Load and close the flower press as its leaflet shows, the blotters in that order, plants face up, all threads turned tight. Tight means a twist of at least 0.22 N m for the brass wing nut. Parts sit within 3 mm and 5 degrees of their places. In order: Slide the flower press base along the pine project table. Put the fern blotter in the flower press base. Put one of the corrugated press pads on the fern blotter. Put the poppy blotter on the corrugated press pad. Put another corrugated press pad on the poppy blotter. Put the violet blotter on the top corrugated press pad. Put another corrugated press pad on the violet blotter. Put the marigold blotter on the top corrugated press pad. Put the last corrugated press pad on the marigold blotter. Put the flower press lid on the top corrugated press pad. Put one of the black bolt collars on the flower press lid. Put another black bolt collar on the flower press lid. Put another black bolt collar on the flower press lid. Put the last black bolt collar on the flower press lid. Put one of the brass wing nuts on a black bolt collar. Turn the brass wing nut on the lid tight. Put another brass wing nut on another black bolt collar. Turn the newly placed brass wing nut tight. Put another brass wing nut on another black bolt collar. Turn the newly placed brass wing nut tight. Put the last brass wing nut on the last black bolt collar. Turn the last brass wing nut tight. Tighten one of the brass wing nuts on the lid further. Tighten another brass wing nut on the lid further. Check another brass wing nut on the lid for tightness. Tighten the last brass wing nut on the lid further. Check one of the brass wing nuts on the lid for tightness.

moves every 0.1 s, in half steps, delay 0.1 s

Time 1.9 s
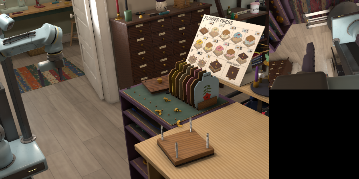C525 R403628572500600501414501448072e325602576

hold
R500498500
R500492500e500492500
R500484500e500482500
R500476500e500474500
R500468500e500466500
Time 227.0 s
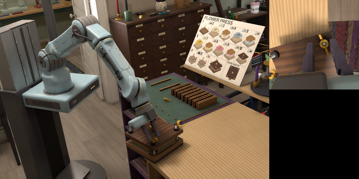C525 R503668506535586462419507441029e440575572

R500500500500500500520
hold
hold
hold
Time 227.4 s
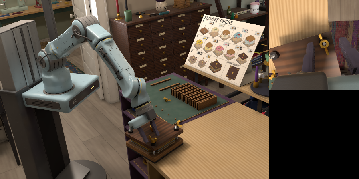C525 R503668506535586462419507441050e440575572

hold
hold
R506500504
R510500507500498500500
R507500510504486506500
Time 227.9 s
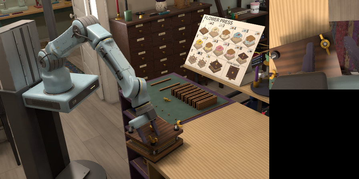C525 R504668507535586462420507441051e440575573

R498502508509470512500
R492508506511448521500
R488510509514432529500
R488508509511438525500
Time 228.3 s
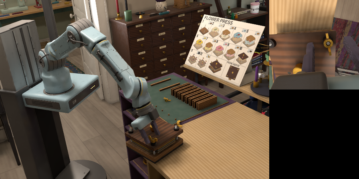C525 R503669509533592478440502420051e435577567

R490504505507454518500
R492502496503474510500
R493502486
R495500488
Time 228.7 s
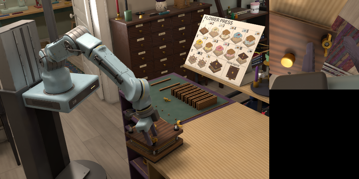C525 R501670509526596491465500406051e432583561

hold
R500500500
hold
R502500498500500502490
R514500491
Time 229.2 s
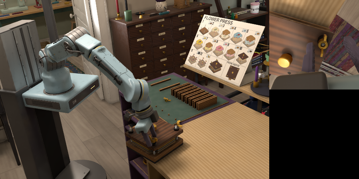C525 R500670508526596490465500406051e432584560

R527500481
R520500469
R506500464
R492500462
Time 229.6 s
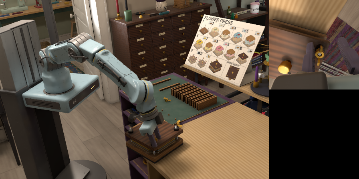C525 R504670503525596491465500406041e435590559

R482502467
R467502478
R458500492
R456498510
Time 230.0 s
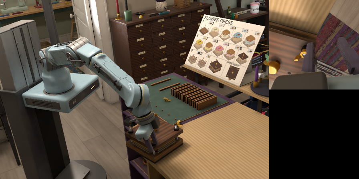C525 R499670497525596491465500406041e433594557

R459500522
R474500533
R494500538
R510500540
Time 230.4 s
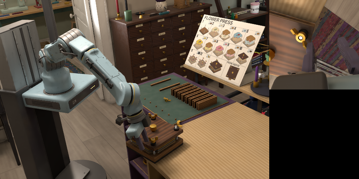C525 R492670502526596490465500407041e427584557

R520500535
R531502522
R542502506
R544502490
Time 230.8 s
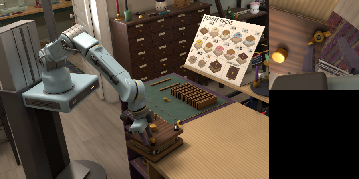C525 R499670508525596490465500406041e431583560

R541500478
R526500469
R508502462
R492500462
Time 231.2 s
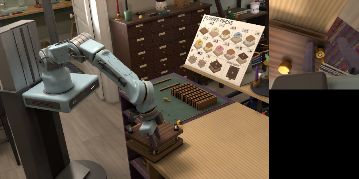C525 R505670503525596491465500406041e435590560

R480500465
R467500478
R456502492
R456500508
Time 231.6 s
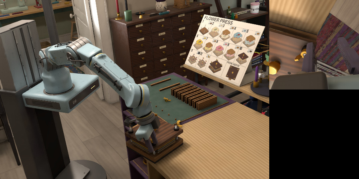C525 R498670497526596491465500406041e432592556

R459500520
R474500531
R492500538
R510500540
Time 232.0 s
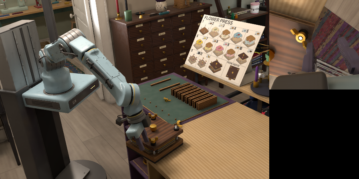C525 R492670502526596490465500406041e427585557

R522500535
R533500522
R540502506
R544502490
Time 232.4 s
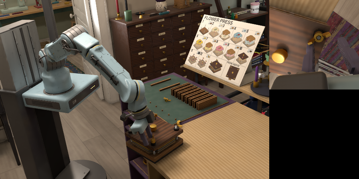C525 R498670508525596490465500406041e430582560

R541502480
R526502469
R508500462
R492500460
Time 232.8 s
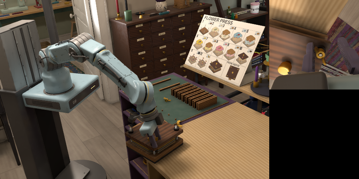C525 R504671503525596491465500406041e436590560

R480500465
R467500478
R458500492
R456500510
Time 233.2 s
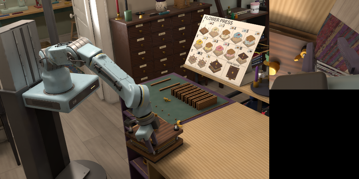C525 R500671497526596491465500406041e434594557

R459502522
R474500531
R492500536
R508500540
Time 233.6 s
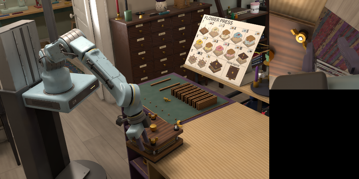C525 R493671502526596490465500406041e428585557

R520500535
R533500522
R542502506
R544502490
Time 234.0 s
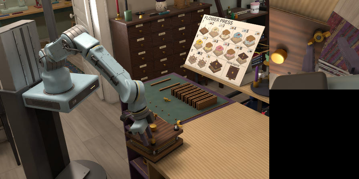C525 R498671508525596490465500406041e430582560

R541500480
R526500469
R508502462
R492500460
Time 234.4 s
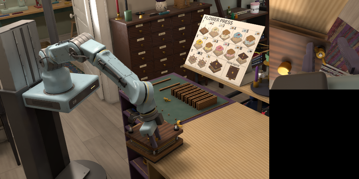C525 R505671503525596491465500406041e436590560

R480500463
R467500478
R458502494
R456500510
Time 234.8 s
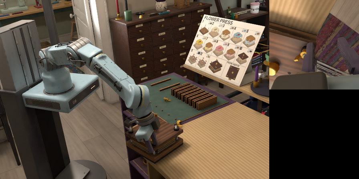C525 R500671497526596491465500406041e434594557

R459502522
R476500531
R492500538
R510500538
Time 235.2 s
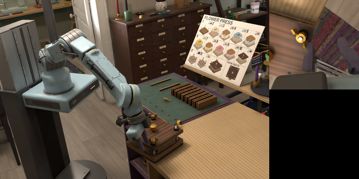C525 R493671502526596490465500406041e428585557

R520500535
R533500522
R540500506
R530504494
